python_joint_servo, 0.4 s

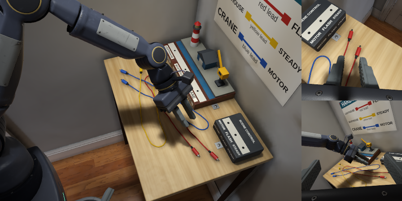R joints 13 -11 0 144 97 54 56, 366 -107 1135, 66 75 -7, 69 -64 -34, 110. L joints 8 39 4 91 25 34 92, 583 136 922, 32 -55 -77, -87 -49 -1, 25. Torso joints 501. Camera 363 -184 1545, 18 55 -81, 94 -34 -2
right.servo_j([0.223, -0.200, 0.008, 2.519, 1.696, 0.948, 0.982])
right.gripper.move(0.110)
left.servo_j([0.137, 0.687, 0.072, 1.588, 0.433, 0.601, 1.604])
left.gripper.move(0.025)
torso.move(0.501)

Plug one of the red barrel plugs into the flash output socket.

right.servo_j([0.224, -0.201, 0.008, 2.520, 1.695, 0.950, 0.982])
left.servo_j([0.181, 0.957, 0.173, 1.352, 0.464, 0.649, 1.452])
